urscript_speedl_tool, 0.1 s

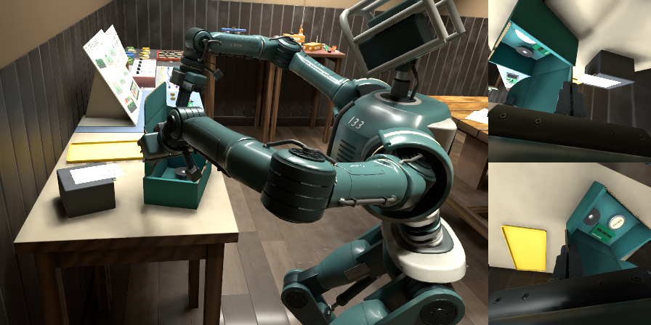R -159 370 1103, -22 96 -18, 65 1 -76, 2. L -179 398 836, -44 67 60, -82 -2 -57, 2. Base. Camera 1360, 3 42 91, 100 -7 0

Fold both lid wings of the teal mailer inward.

speedl(in_tool([-0.004, 0.039, 0.002, 0.21, 0.00, 0.74]), a=5) # right
rq_move(255) # right
speedl(in_tool([-0.002, -0.040, 0.002, -0.52, 0.00, -0.45]), a=5) # left
rq_move(254) # left
set_base([0.000, 0.000, 0.00])
